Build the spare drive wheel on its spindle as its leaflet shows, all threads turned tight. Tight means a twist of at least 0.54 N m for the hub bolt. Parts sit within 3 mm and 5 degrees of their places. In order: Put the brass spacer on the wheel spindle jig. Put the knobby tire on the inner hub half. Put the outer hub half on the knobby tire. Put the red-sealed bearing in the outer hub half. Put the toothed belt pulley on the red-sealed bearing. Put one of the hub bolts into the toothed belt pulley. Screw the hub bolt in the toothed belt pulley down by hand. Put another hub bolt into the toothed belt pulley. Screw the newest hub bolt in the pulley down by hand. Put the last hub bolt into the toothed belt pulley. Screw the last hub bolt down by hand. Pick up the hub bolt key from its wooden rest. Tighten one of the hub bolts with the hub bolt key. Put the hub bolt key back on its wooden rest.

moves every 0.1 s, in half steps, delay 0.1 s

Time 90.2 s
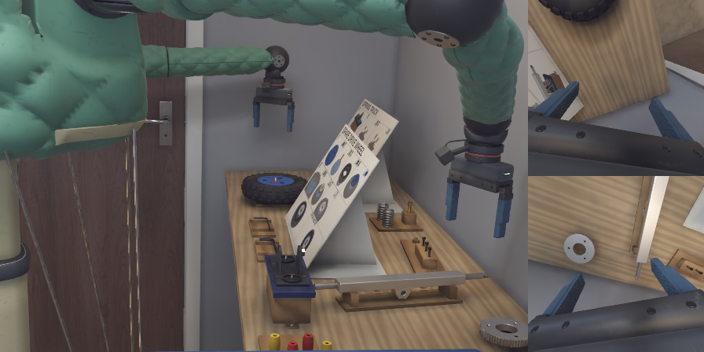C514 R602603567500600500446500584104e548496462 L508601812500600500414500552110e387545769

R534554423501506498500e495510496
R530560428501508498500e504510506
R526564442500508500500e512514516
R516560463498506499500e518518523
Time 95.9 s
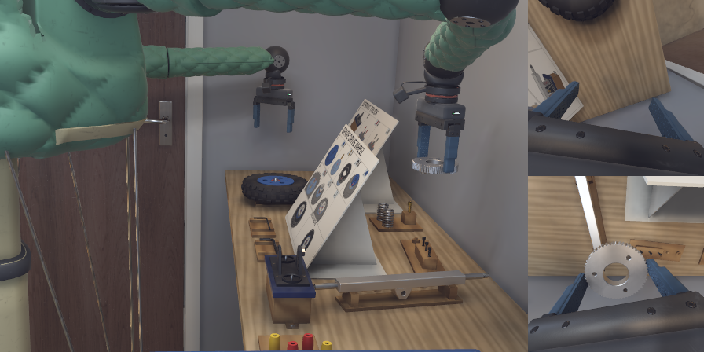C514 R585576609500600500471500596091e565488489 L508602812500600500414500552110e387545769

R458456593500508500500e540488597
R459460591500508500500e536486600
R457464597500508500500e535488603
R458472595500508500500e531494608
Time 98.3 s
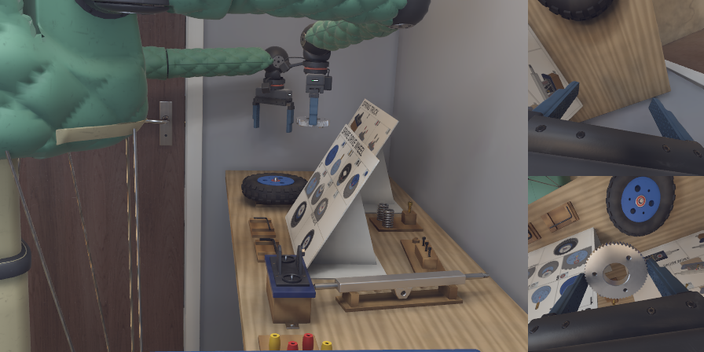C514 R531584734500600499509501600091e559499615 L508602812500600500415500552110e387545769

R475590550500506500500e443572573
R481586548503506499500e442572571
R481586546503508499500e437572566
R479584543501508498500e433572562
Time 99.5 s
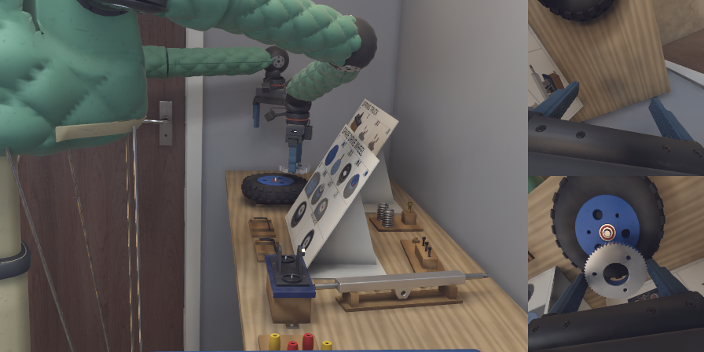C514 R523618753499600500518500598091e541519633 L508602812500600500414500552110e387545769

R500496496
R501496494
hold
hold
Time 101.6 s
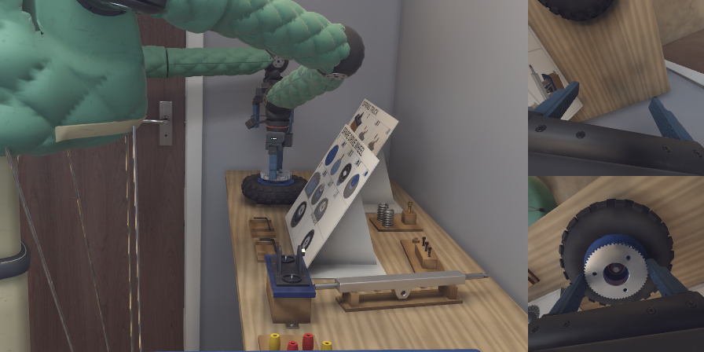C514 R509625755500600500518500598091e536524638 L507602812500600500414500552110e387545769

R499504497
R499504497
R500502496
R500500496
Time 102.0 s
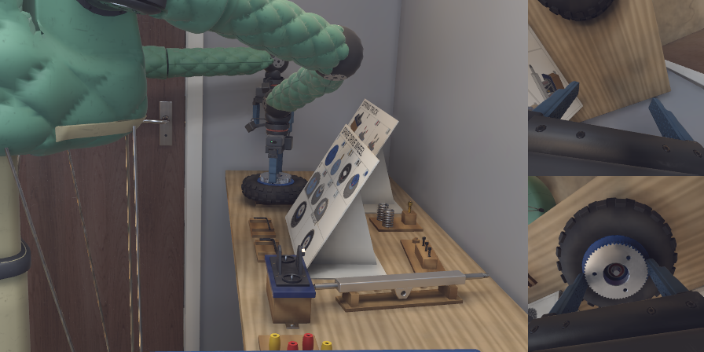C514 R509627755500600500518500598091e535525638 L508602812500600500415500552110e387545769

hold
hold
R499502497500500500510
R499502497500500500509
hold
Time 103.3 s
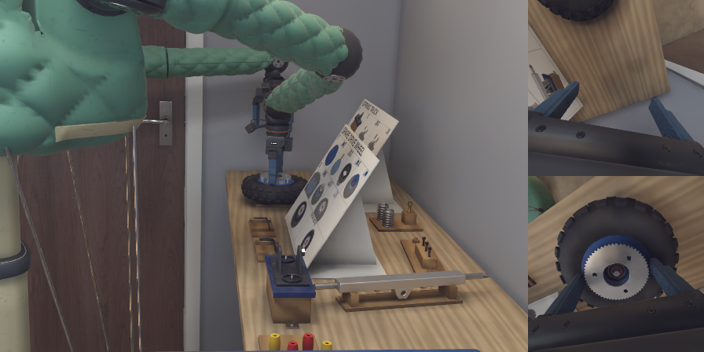C514 R509627755500600500518500598100e536525637 L507602812500600500414500552110e387545769

R513426480500492500460e518466493
R523416462500486500460e534456478
R538410449500480500460e543452467
R541416442500476500464
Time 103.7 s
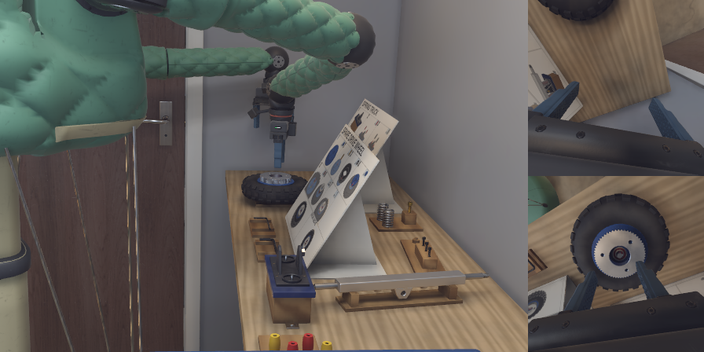C514 R514611750500600500510500599057e546513630 L508602812500600500415500552110e387545769

R545418439499476502500
R543420438499476502500
R545418439500474500500e538460449
R542420440498474499500e532458453
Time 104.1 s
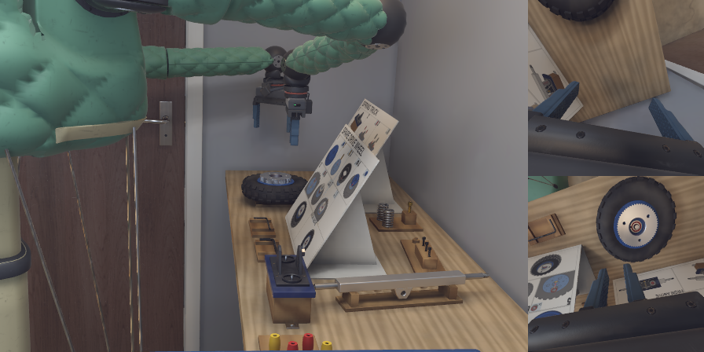C514 R523594737500600501492499600024e558502616 L508602812500600500414500552110e387545769

R545418439497476501500e530458452
R546420437499476502500e530460448
R546428435500474500500
R552430429498474499500
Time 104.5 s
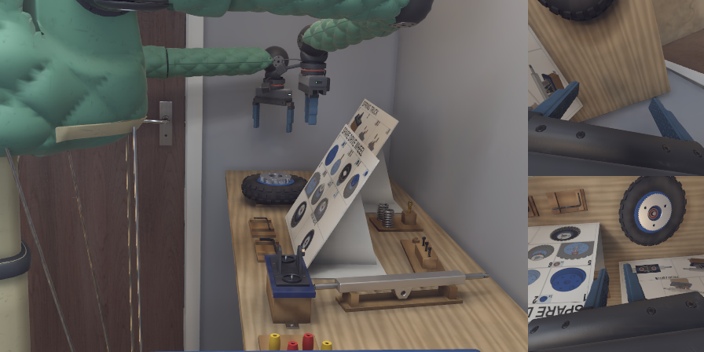C514 R533577724500600501473499596024e566491601 L507602812500600500414500552110e387545769

R555436426497474501500
R555444426499474502500e522478435 Le524502495
R559450421500472500500e521480433
R558460419500474500500e518488429
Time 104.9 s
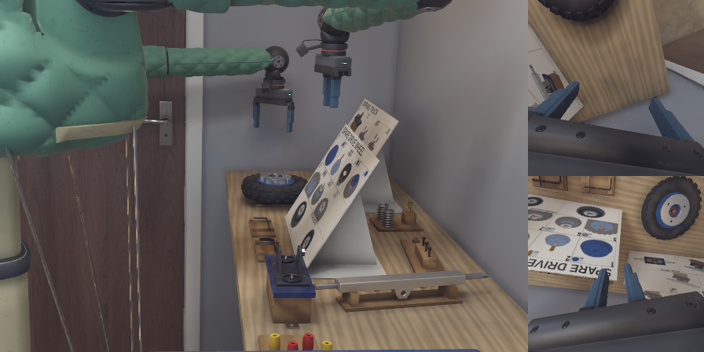C514 R546564709500600500454500589024e572484583 L508602812500600500415500552110e387544769

R561470418500474500500e517494429
R564478415498474499500e514498430
R565484413498474499500e511498431
R563498412499474502500e509512425
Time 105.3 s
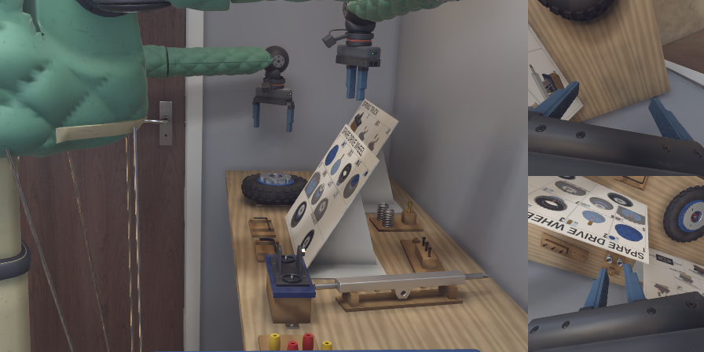C514 R560558691500600500437500578024e576481563 L508601812500600500414500552110e387545769

R563506412499474502500e507516431
R563518414500474500500e504522436
R557532421500472500500e502526446
R554548423498470499500e501532450
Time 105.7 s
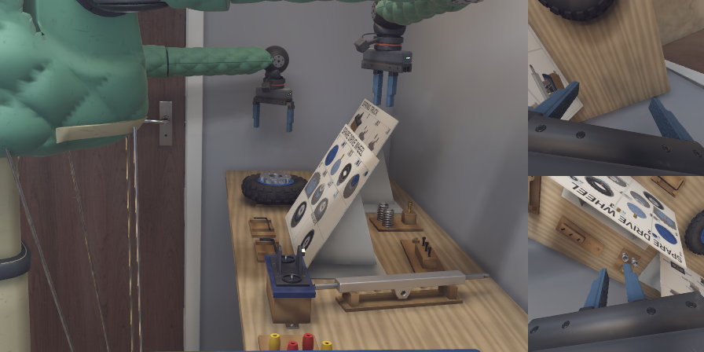C514 R574561673500600500422499563024e577484545 L508601812500600500414500552110e387545769

R551562431500470500500e499536462
R545574439500472500500e499538469
R537584446501472498500e497544481 Le524510495
R533586456501472498500e498546490
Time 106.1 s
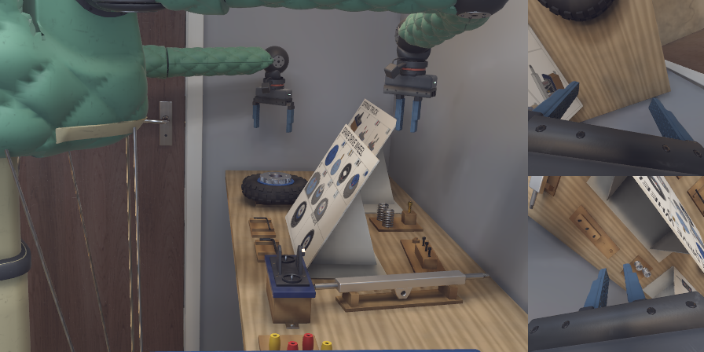C514 R585576659500600500410500544024e577491534 L507602812500600500414500552110e387545769

R529592460500474500500e498546499
R523596464500476500500
R521596468501476498500
R520594470501476498500
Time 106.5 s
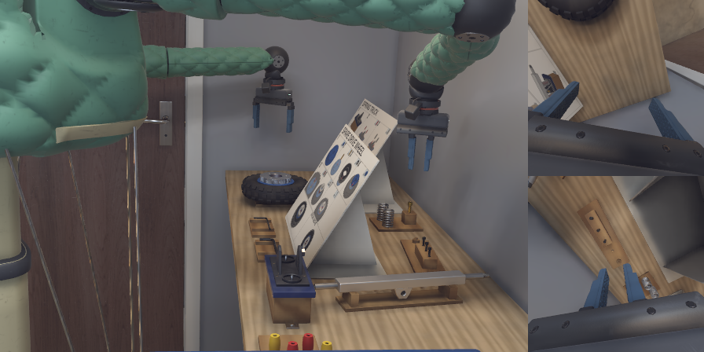C514 R591597651500600500403500525024e576500531 L508602812500600500415500552110e387545769

R517596472500476500500e496548518
R513592475500478500500e498544530
R509572484501482498500
R504554491501486498500
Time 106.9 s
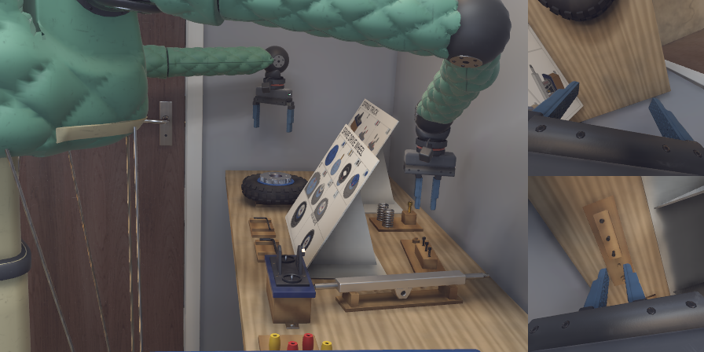C514 R595619646500600499400500508024e575509533 L508602812500600500415500552110e387545769

R500524496
hold
hold
hold
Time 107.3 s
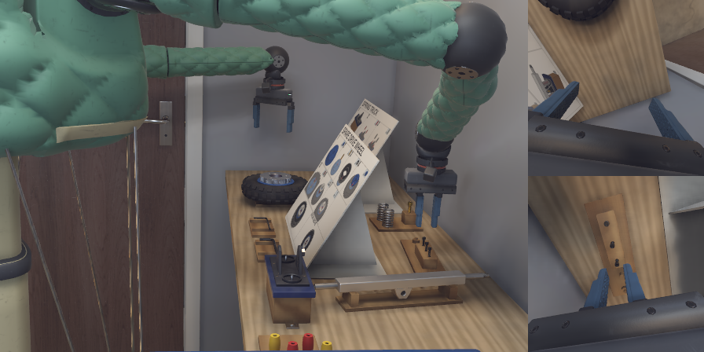C514 R595624646500600500400500503024e575511533 L508602812500600500415500552110e387545769

R497516501
R499534502
R497538501
R500526500
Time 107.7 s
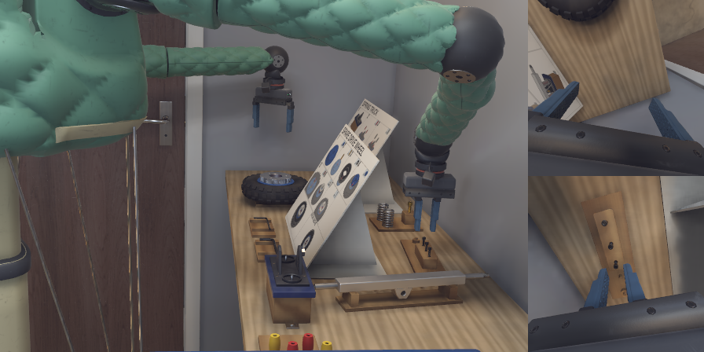C514 R595629646500600500400500503024e575514535 L507602812500600500414500552110e387545769

R499512497
R498502495
hold
hold
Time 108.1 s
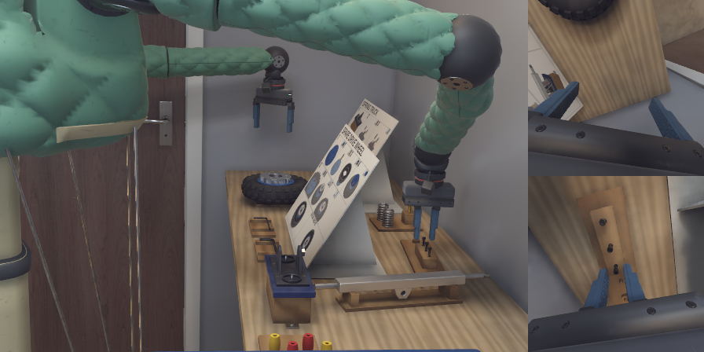C514 R595632646500600500400500504024e574515535 L508602812500600500414500552110e387545769

R499498497500500500476
hold
hold
hold
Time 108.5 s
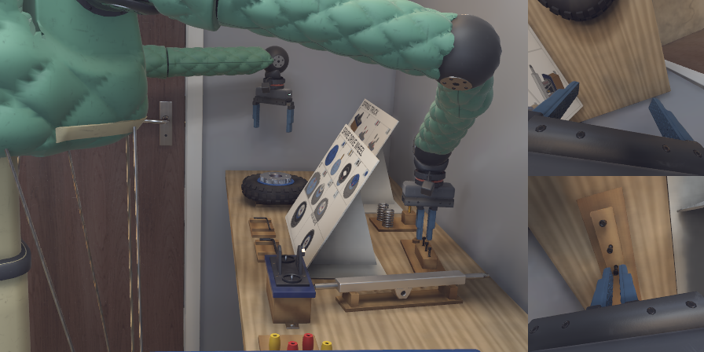C514 R595632646500600500400500504007e574515535 L508602812500600500414500552110e387545769

hold
hold
R499474497e503492517
R499448497
R499420497
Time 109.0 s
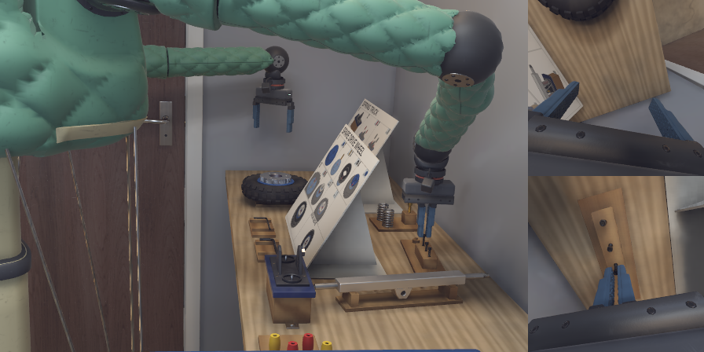C514 R595626646500600500400500504007e575512534 L508602812500600500415500552110e387545769

R496406498500498500500
R494396504500492500500e506458501
R491396511499484502500e507454510
R485400519499474502500e506460520
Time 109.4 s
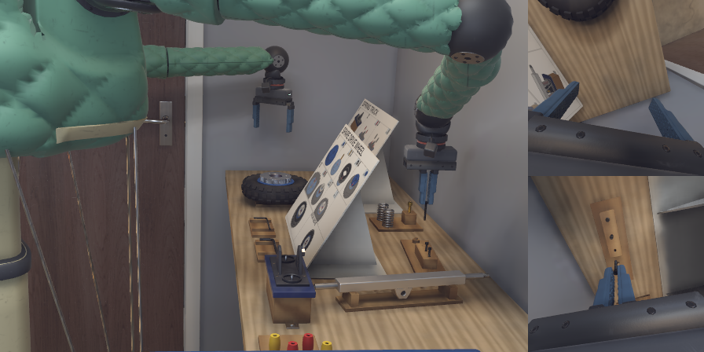C514 R594605648500600500400500497007e576501530 L507601812500600500414500552110e387545769

R477400527499464502500e506466527
R475402531500460500500e506464531
R473404532500460500500e505466533
R468402536500458500500e505464537
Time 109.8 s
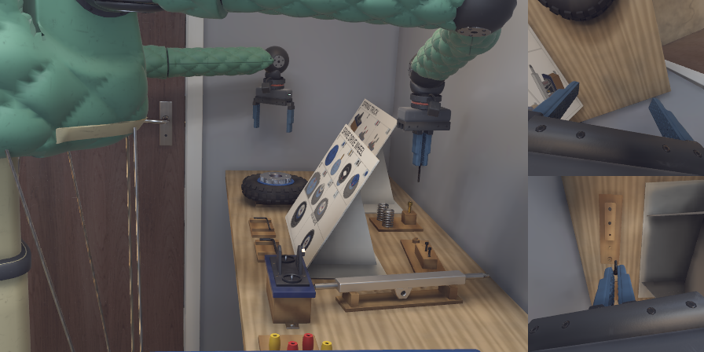C514 R589584655500600500405500468007e577492532 L508602812500600500414500552110e387545769

R465410539500456500500e505470544
R462418546500454500500e504474554 Le524502495
R456422555500454500500e504474565
R449436560500454500500e502482573
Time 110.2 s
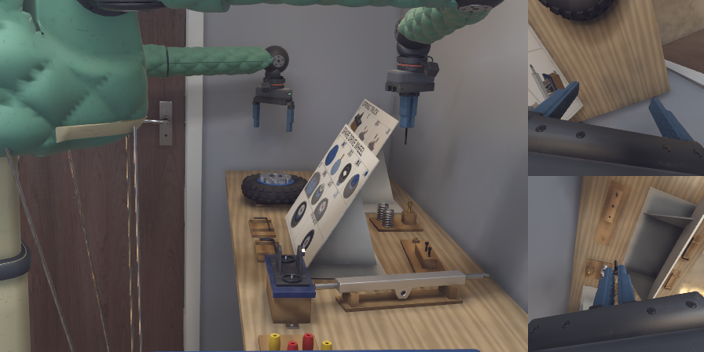C514 R580566665500600500421500438007e577483540 L507602812500600500414500552110e387544769

R445444570500452500500e500482583
R441458572499452502500e498494587
R440466576502454501500e496498592
R434480578502456501500e493504600
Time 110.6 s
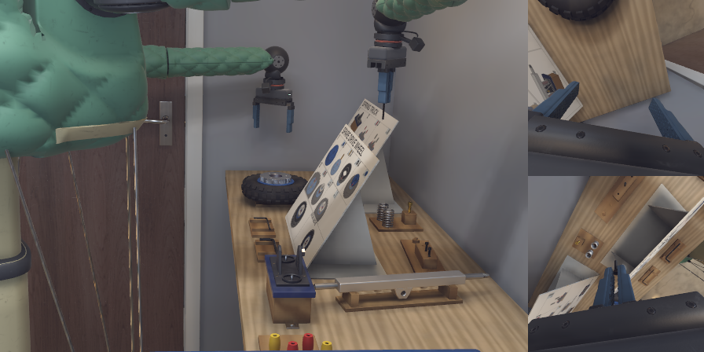C514 R568556682500600500449500414007e577479556 L508602813500600500414500552110e387544769

R434490578500458500500e488504604
R434500578500458500500e485514607
R436506579502458501500e482522604
R436514579502458501500e478524602
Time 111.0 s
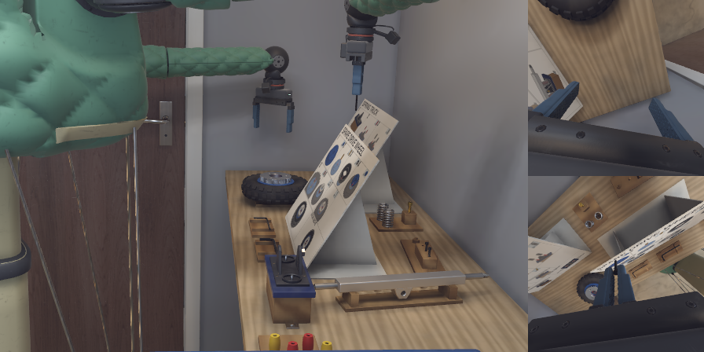C514 R553556700499600499479499402007e574480576 L507602813500600500414500552110e387544769

R438520575503458499500e475524600
R441528574503458499500e472532597
R441534574500456500500e467536597
R442542571500458500500e464540596
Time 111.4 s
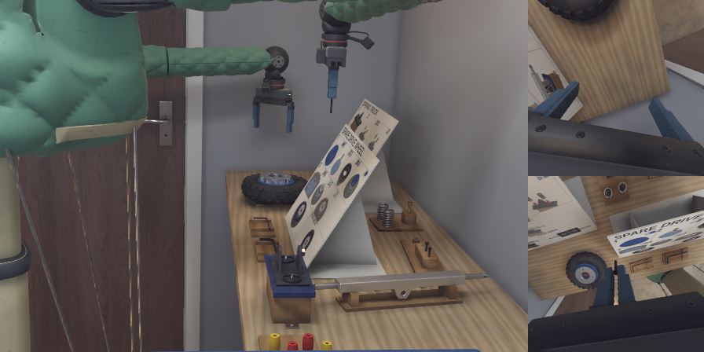C514 R540563717499600499512499401007e569484595 L507602812500600500414500552110e387544769

R443546569503458499500e462544595
R445552565503458499500e458550589
R447558564502458501500e454554589
R451562561502458501500e450554587
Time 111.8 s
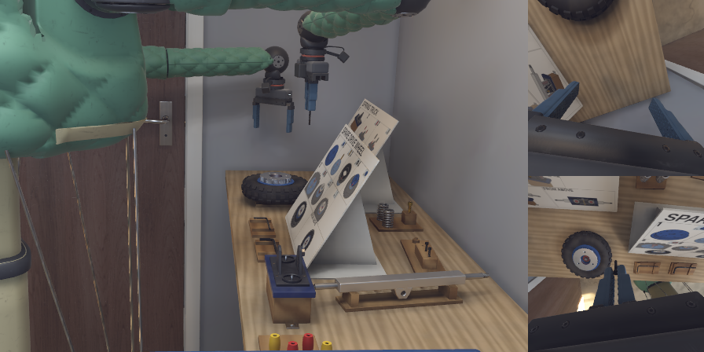C514 R528575733499600499542500409007e561492612 L507602813500600500414500552110e387545769

R450566559503458499500
R453564556503462499500
R453566556501460498500
R452568558501460498500e431558581
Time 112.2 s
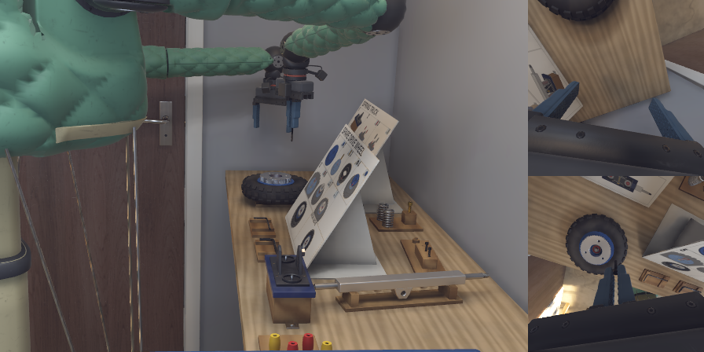C514 R517590746500600499568500427007e550502627 L507602812500600500414500552110e387545769

R452568559503460499500e427556579
R453568556502460501500e424558571
R459566547502462501500
R473554532503470499500
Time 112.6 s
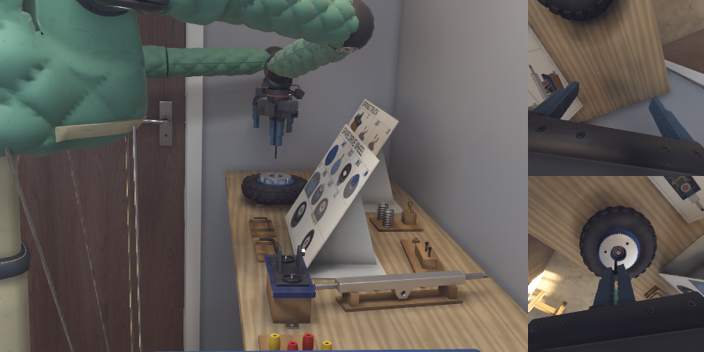C514 R507606759499600499587500451007e537512640 L507602813500600500414500552110e387544769

R487542514501478498500
R497520503501488498500
hold
R502496496502500501500
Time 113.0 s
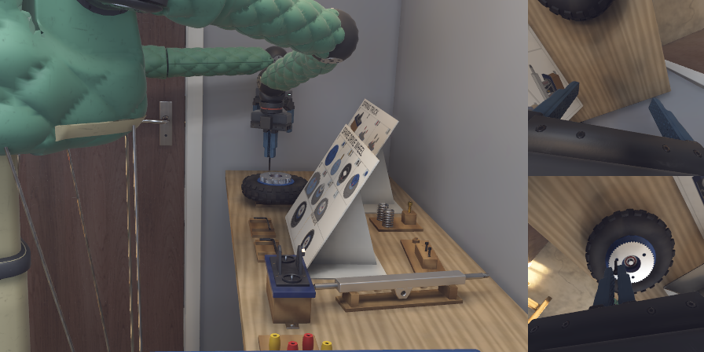C514 R505612762500600500592500461007e533516643 L508602812500600500415500552110e387544769

hold
R499498497
R499502497
R500506496
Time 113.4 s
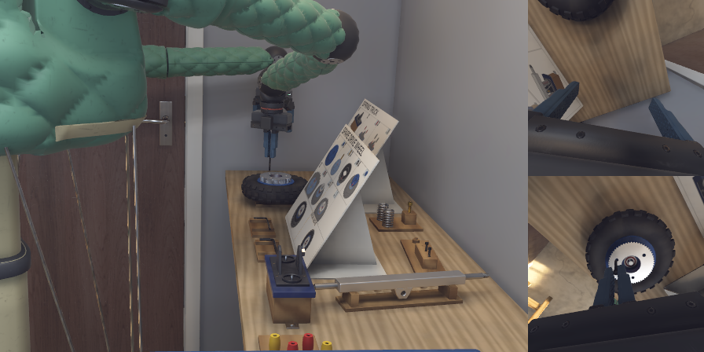C514 R505613762500600500592500461007e533517643 L507602812500600500414500552110e387544769

R500506496
R500506496
R500504496
R500504496
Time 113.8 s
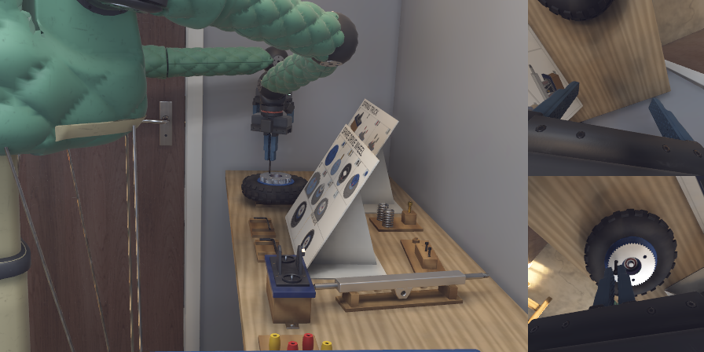C514 R505615761500600500592500461007e533518643 L507602812500600500414500552110e387544769

hold
hold
hold
R499510497
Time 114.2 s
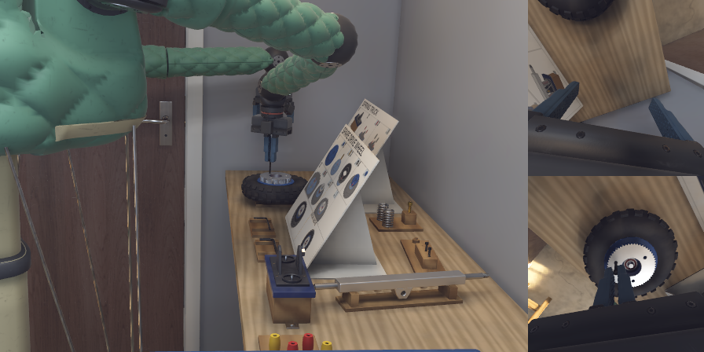C514 R505615761500600500592500461007e533519643 L508602812500600500414500552110e387544769

R499522497
R497528497e469528519
R499526497e470526517
R499518497e472524518
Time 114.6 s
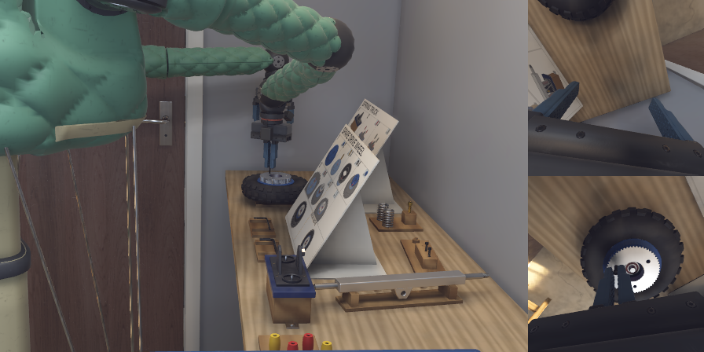C514 R505622761500600500592500461007e531522643 L507602812500600500415500552110e387544769

R497512497
hold
hold
hold
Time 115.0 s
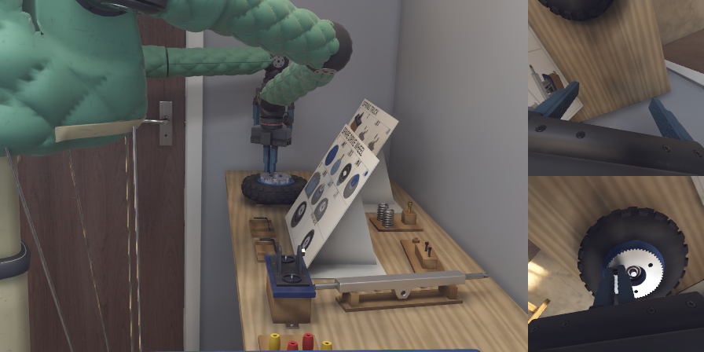C514 R505623761500600500592500461007e530523644 L508601812500600500415500552110e387544769

R499498497500542500500
R499500497500586500500
R499500497500600500500e477520512
R499500497500602500500
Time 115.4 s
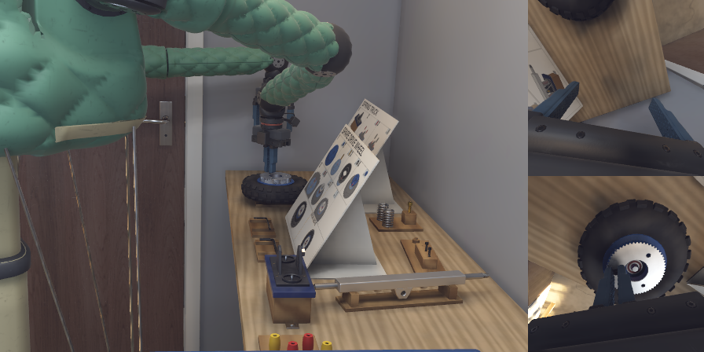C514 R505623761500600500561500421007e530524643 L507602812500600500414500552110e387544769

R499500497500600500500e476520514
R499500497500600500500
R499500497500602500500e477520512
R499500497501602498500
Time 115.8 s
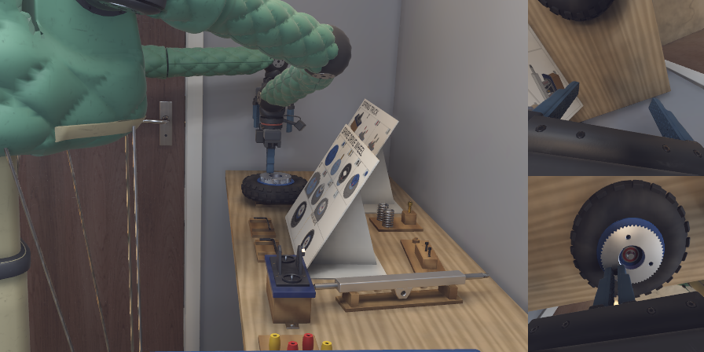C514 R505624761500600500489500401007e530525643 L507602812500600500414500552110e387544769

R499500497501602498500e478516514
R499500497502600501500
R499500497502602501500
R499500497500604500500e476518514
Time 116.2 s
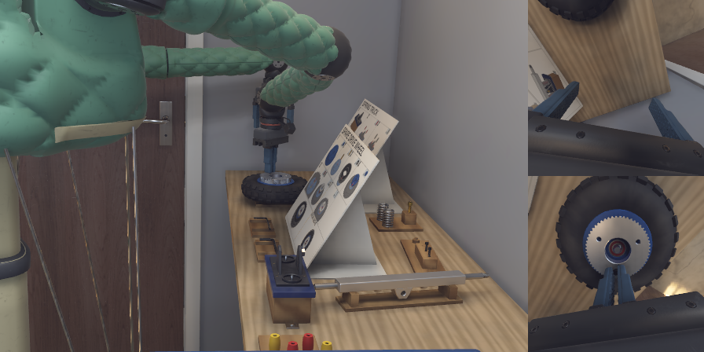C514 R505624761500600500423500436007e530527642 L507602812500600500414500552110e387545769

R499500497500602500500
R497500497500602500500
R499500497502602501500e480518511
R499500497502602501500
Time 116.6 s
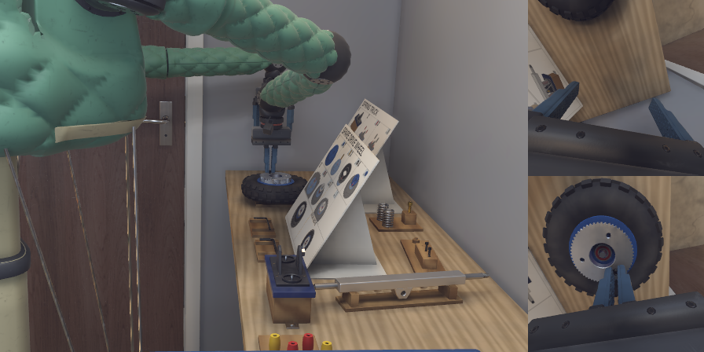C514 R505624761500600500400500508007e530528642 L507602812500600500414500552110e387545769

R499500497500602500500
R499500497500602500500e475526511
R499500497500602500500
R499500497503602499500e479518513
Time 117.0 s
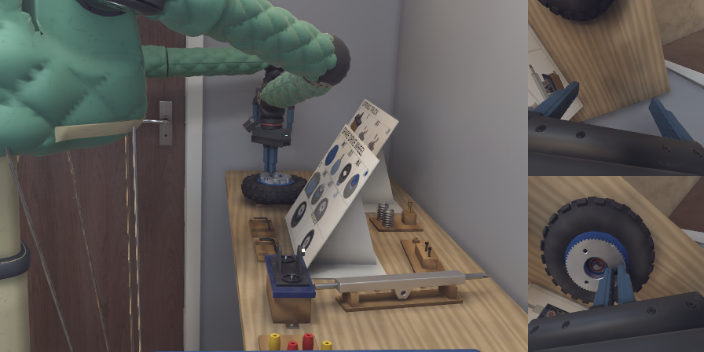C514 R505624761500600499434500575007e529530641 L507602812500600500414500552110e387544769

R499500497503602499500
R499500497500602500500
R499500497500602500500e476522509
R497500497502600501500
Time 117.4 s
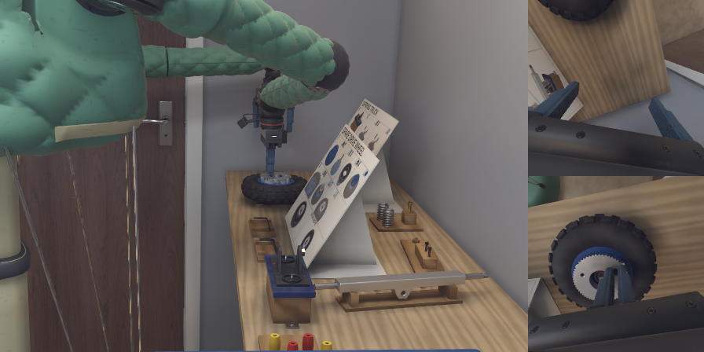C514 R505624761500600499505501600007e529532641 L508602812500600500415500552110e387544769

R499500497502602501500e478520510
R499500497500596500510
R499500497500558500508
R497498497502520501500
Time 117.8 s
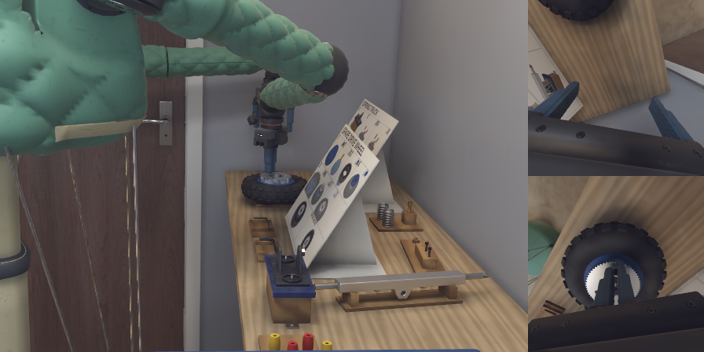C514 R505624761500600499563501578017e528535640 L507602812500600500414500552110e387544769

hold
R502496496500494500500
R502496496500456500500e480498520
R500496496500416500500
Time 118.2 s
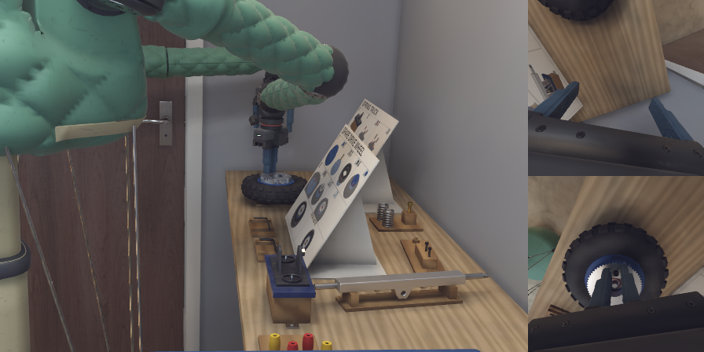C514 R505624761499600499553501585015e529534640 L507602812500600500414500552110e387544769

R499494497501396498500e482494520
R497496497500392500500
R499496497500396500500e480494520
R501496498500394500500
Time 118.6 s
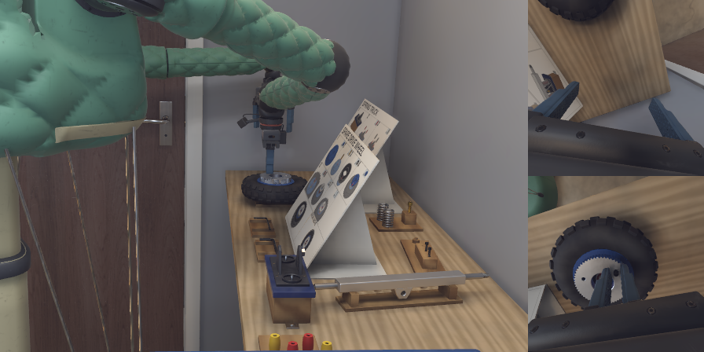C514 R505624761500600500476500597015e529532641 L507602812500600500414500552110e387545769

R501494498500394500500e479494521
R498498495499394502500
R499494497500394500500
R500496496500394500500e479500517
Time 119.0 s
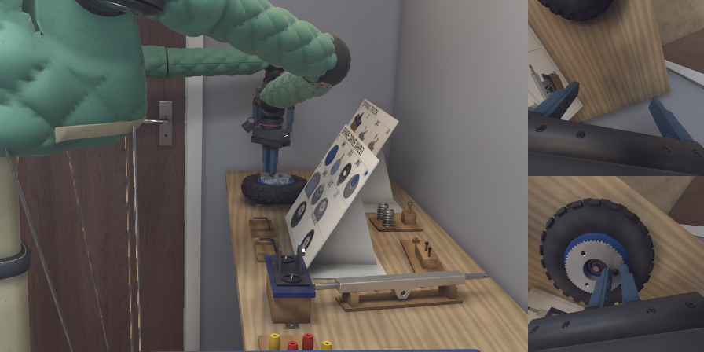C514 R505624761500600500413500550015e530529642 L507602812500600500414500552110e387545769

R500496496500394500500
R499494497500394500500
R497496497500396500500e478502519
R499496497500394500500
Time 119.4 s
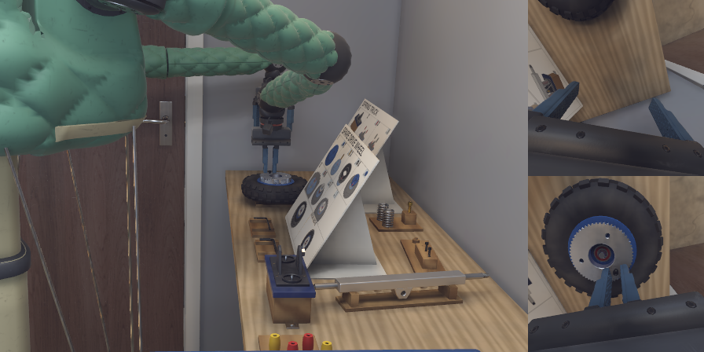C514 R505624761500600500404500472015e530527642 L507602812500600500414500552110e387544769

R499496497500394500500e478502519
R500496496500396500500
R499494497500394500500e479504517
R499496497500392500500
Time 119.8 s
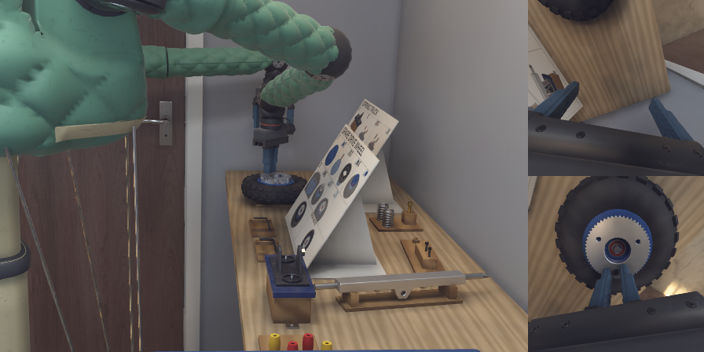C514 R505624761500600500455500411015e530525643 L507602812500600500414500552110e387545769

R499496497500396500500e477506516
R500496496500394500500
R499494497500392500500e477506516
R497498497500394500500
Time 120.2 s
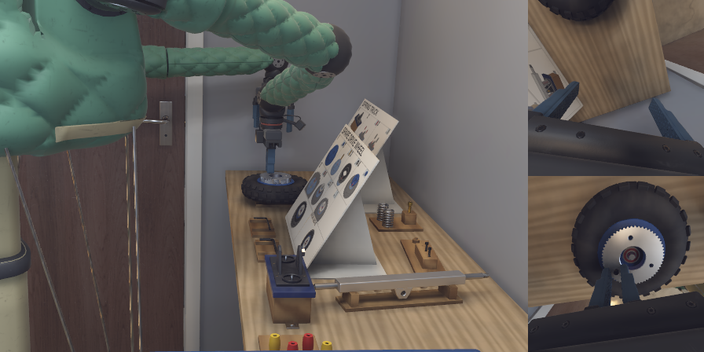C514 R505624761500600499533499406015e530524643 L507602812500600500414500552110e387544769

R499496497502394501500e480508515
R500496496500392500500
R502494496500394500500e478506519
R497496497500404500500
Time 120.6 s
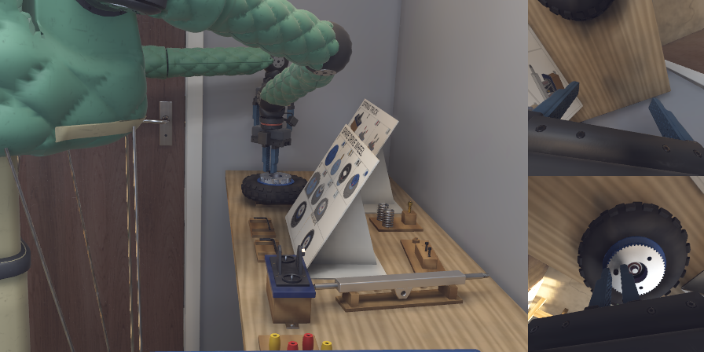C514 R505624761500600499591500459015e530523644 L508602812500600500414500552110e387545769

R499496497502438501500
hold
R500496496500498500500
R499496497500500500485
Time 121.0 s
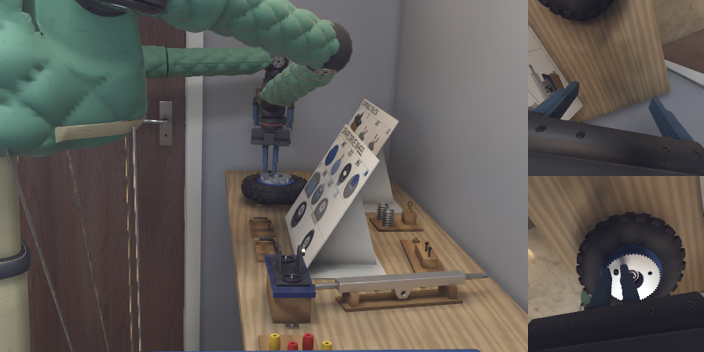C514 R505624761500600500599500485015e530523644 L508602812500600500414500552110e387545769

R499496497
hold
hold
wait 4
R499496497500542500500
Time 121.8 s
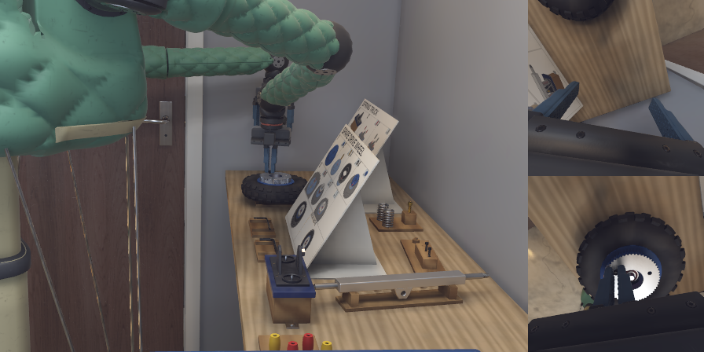C514 R505624761500600500599500485007e530523644 L508602812500600500414500552110e387545769

R499496497500586500500e477512516
R499496497500600500500
R499496497501602498500
R499496497500602500500e477520512
